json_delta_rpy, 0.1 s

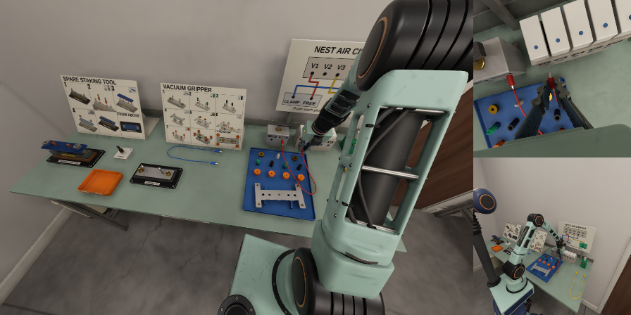R 573 0 67, 26 5 -96, 15 -99 -1, 12. Base. Camera -9 158 650, 58 18 -79, 30 -95 0

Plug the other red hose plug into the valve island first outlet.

{"arm": {"position": {"x": 2.9, "y": 0.9, "z": 0.4}, "rotation": {"roll": 0.0, "pitch": 0.0, "yaw": 0.3}, "grip": 0.00}}
